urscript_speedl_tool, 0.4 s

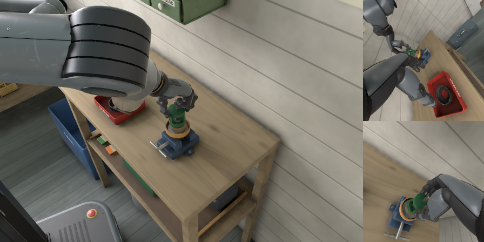R -41 632 643, -1 100 1, 85 0 53, 44, tips 17 16 123, 26 76 125, 6 75 125, -14 43 56. L -295 618 772, 21 94 26, -76 -1 65, 86, tips 17 5 124, 28 -98 125, 6 -98 124, -13 -40 66. Base. Camera 788, -3 73 69, 100 4 0

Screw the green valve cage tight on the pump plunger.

speedl(in_tool([-0.003, 0.000, 0.000, 0.01, -0.01, 2.08]), a=5) # right
rq_move(179) # right
set_thumb([0.000, 0.000, 0.000]) # right
set_index([0.000, 0.000, 0.000]) # right
set_middle([0.000, 0.000, 0.000]) # right
set_ring([0.000, 0.000, 0.000]) # right
speedl(in_tool([0.000, 0.000, 0.000, 0.00, 0.00, 0.00]), a=5) # left
rq_move(24) # left
set_thumb([0.000, 0.000, 0.000]) # left
set_index([0.000, 0.000, 0.000]) # left
set_middle([0.000, 0.000, 0.000]) # left
set_ring([0.000, 0.000, 0.000]) # left
set_base([0.000, 0.000, 0.000])
